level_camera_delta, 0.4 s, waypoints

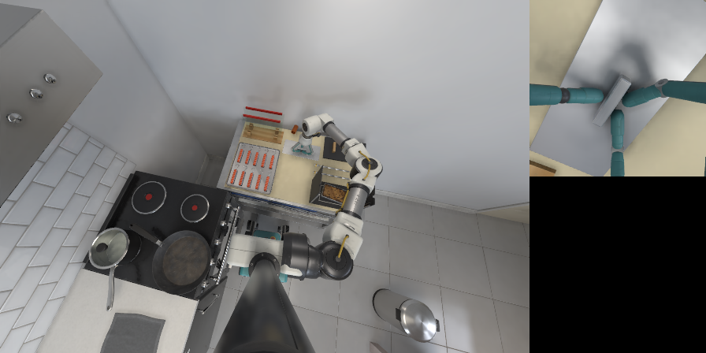R 236 1048 577, 0 100 0, -22 0 -97, 20, tips 0 -24 167, 10 6 168, -11 6 168. Camera 1044, 0 93 36, 100 0 0

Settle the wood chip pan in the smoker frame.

R500475500500500500529t500487520i516509503m484510503
